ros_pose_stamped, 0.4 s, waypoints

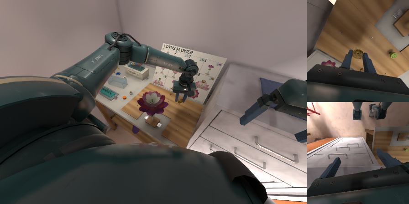R 356 -138 302, 0 0 -100, -20 98 0, 110. L 525 137 82, 0 0 -100, -43 90 0, 31. Base. Head 34 49. Camera 94 43 536, 55 36 -76, 55 -83 0
right_pose: {position: {x: 0.3562, y: -0.1385, z: 0.3015}, orientation: {x: -0.101, y: 0.995, z: 0.001, w: 0.002}}
right_gripper: {position: 0.1100}
left_pose: {position: {x: 0.5248, y: 0.1374, z: 0.0818}, orientation: {x: 0.221, y: -0.975, z: -0.002, w: 0.002}}
left_gripper: {position: 0.0314}
base: {forward: 0.0000, left: 0.0000, turn_left: 0.000}
head: {pan: 0.587, tilt: 0.857}

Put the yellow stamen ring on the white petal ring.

right_pose: {position: {x: 0.3564, y: -0.1383, z: 0.3015}, orientation: {x: -0.101, y: 0.995, z: 0.001, w: 0.002}}
left_pose: {position: {x: 0.4997, y: 0.1517, z: 0.2204}, orientation: {x: 0.221, y: -0.975, z: -0.003, w: 0.003}}
left_gripper: {position: 0.0000}
base: {forward: -0.0001, left: 0.0002, turn_left: 0.000}
